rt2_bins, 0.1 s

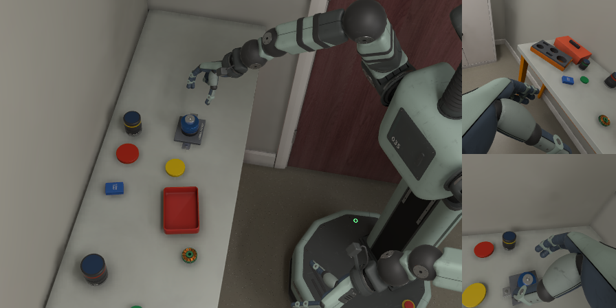R 517 -381 1072, 49 21 -85, 24 -96 -11, 62, tips 13 3 105, 20 77 105, 5 77 105, -9 34 55. L 504 192 1056, 40 -74 -54, -70 -63 34, 81, tips 13 10 103, 18 -89 104, 3 -89 105, -11 -90 102. Base. Camera 897 516 2233, -27 -49 -83, -91 41 6

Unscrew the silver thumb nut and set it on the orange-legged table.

0 130 123 120 122 140 129 67 128 131 129 128 125 128 128 125 128 128 128 128 128 128 128 128 128 128 0 128 128 128 128 128 128 128 128 128 128 128 128 128 128 128
